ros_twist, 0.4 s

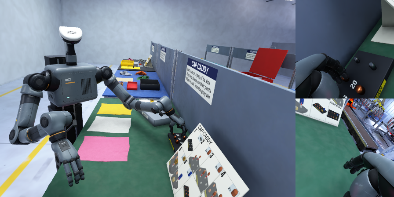R 568 -274 130, 0 0 -100, 100 0 0, 96, tips 17 -13 122, 29 106 123, 6 107 125, -18 107 121. L 659 378 85, 1 3 -100, -92 -40 -2, 48, tips 17 -15 123, 27 -79 125, 6 -79 125, -13 -40 67. Base. Camera 1164 -516 665, -62 71 -33, 74 67 6

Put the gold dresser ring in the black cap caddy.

right_twist: {linear: {x: 0.000, y: 0.000, z: 0.000}, angular: {x: 0.00, y: 0.00, z: 0.00}}
right_gripper: {position: 0.096}
right_thumb: {thumb_x: 0.000, thumb_y: 0.000, thumb_z: 0.000}
right_index: {index_x: 0.000, index_y: 0.000, index_z: 0.000}
right_middle: {middle_x: 0.000, middle_y: 0.000, middle_z: 0.000}
right_ring: {ring_x: 0.000, ring_y: 0.000, ring_z: 0.000}
left_twist: {linear: {x: -0.142, y: 0.115, z: 0.047}, angular: {x: -0.05, y: 0.02, z: 0.20}}
left_gripper: {position: 0.049}
left_thumb: {thumb_x: 0.000, thumb_y: 0.000, thumb_z: 0.000}
left_index: {index_x: 0.000, index_y: 0.000, index_z: 0.000}
left_middle: {middle_x: 0.000, middle_y: 0.000, middle_z: 0.000}
left_ring: {ring_x: 0.000, ring_y: 0.000, ring_z: 0.000}
cmd_vel: {linear: {x: 0.000, y: 0.000}, angular: {z: 0.000}}
